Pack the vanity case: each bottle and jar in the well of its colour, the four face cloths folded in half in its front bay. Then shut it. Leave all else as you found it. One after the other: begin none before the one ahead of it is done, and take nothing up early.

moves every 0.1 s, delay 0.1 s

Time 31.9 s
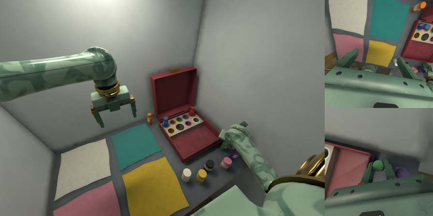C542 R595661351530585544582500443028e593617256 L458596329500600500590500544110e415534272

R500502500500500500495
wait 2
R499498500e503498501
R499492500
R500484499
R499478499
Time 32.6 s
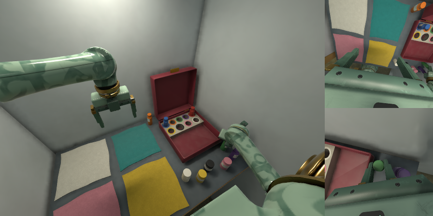C542 R594659351530585544582500443028e593617256 L458596329500600500590500544110e415534272

R499474499
R498473500
R497473501
R495475503
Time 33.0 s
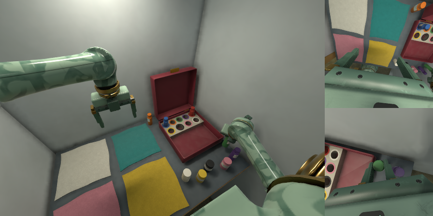C542 R594647351530585544582500443028e592617258 L458596329500600500590500544110e415534272

R491481507500498500500e497500516
R486488512500496500500
R481494516500492500500
R476498520500487500500
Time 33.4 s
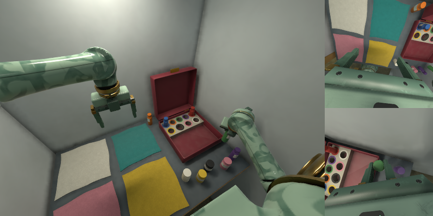C542 R587639356527585546586500449028e590617264 L458596329500600500590500544110e415534272

R469500526500484500500
R462500531500483500500
R460500534500482500505
R459500535501482501500
